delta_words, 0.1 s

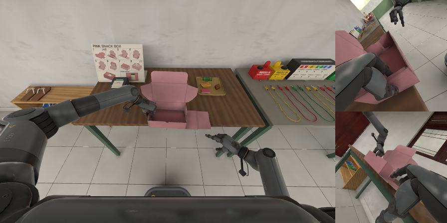R 269 638 280, -48 74 46, -54 -67 51, 71, tips 17 -13 122, 29 106 123, 6 44 75, -13 40 67. L -105 596 443, 3 100 1, -100 3 -3, 2, tips 16 -28 124, 24 -48 123, 6 -45 60, -14 -43 56. Base. Head 0 52. Camera 1426, 0 78 62, 100 0 0

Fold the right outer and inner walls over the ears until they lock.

R left 4 down 20 away 9 tipaway 1 cw 2 tipleft 2 open 1t500499500i500500500m500500499r500500499 L left 2 down 15 near 2 tipnear 1 close 2t502485495i499508496m500501503r500500500 B500500500
